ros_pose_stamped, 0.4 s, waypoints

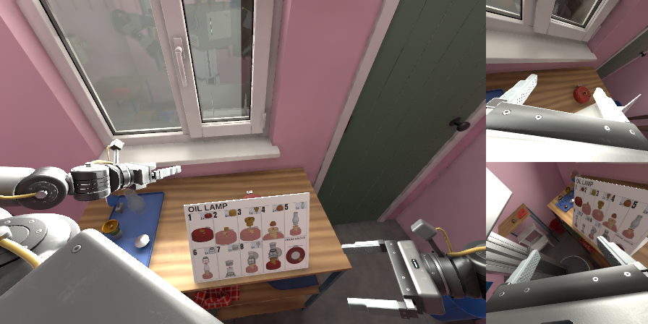R 347 -89 1137, -26 81 -53, 96 15 -24, 110. L 398 491 1120, 87 -7 -48, 6 -96 26, 110. Base. Camera 121 41 1575, 64 35 -68, 48 -88 0
right_pose: {position: {x: 0.3474, y: -0.0886, z: 1.1368}, orientation: {x: -0.611, y: -0.624, z: -0.228, w: 0.430}}
right_gripper: {position: 0.1100}
left_pose: {position: {x: 0.3983, y: 0.4905, z: 1.1196}, orientation: {x: 0.856, y: 0.092, z: 0.499, w: 0.097}}
left_gripper: {position: 0.1100}
base: {forward: 0.0000, left: 0.0000, turn_left: 0.000}

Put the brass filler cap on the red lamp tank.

right_pose: {position: {x: 0.3479, y: -0.0904, z: 1.1365}, orientation: {x: -0.612, y: -0.623, z: -0.228, w: 0.430}}
left_pose: {position: {x: 0.4012, y: 0.4886, z: 1.1190}, orientation: {x: 0.857, y: 0.092, z: 0.498, w: 0.096}}
base: {forward: 0.0000, left: 0.0000, turn_left: 0.033}
